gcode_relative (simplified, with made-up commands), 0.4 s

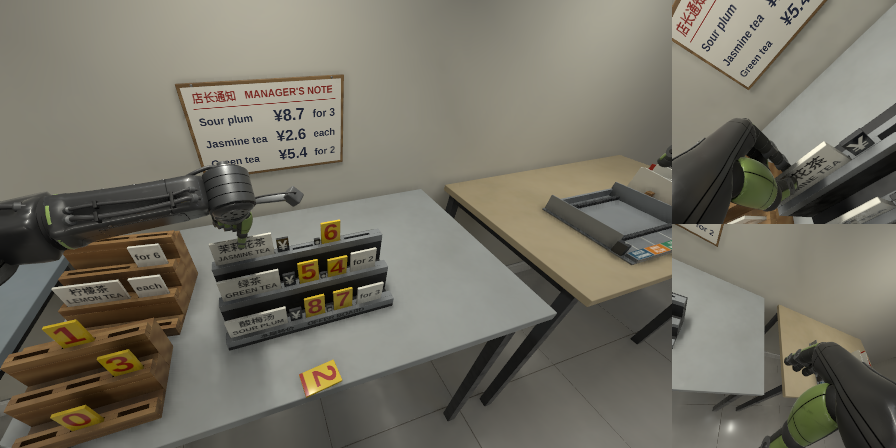R 412 -337 476, 0 0 -100, 100 0 0, 96, tips 15 -12 123, 21 106 124, 4 106 125, -13 107 122, -28 104 102. L 529 285 218, 0 17 -99, -89 -45 -8, 0, tips 15 -37 124, 16 -54 126, 7 -45 65, -10 -42 58, -22 -41 52. Base. Head 9 37. Camera 109 12 611, 79 12 -61, 15 -99 0

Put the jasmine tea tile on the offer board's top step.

T2 G91 G1 X-0.5 Y-0.1 Z1.8 A0.0 B0.0 C0.0 S2.6
T2 M100 (thumb) -1.8 11.7 1.2
T2 M100 (index) -1.9 -12.9 2.2
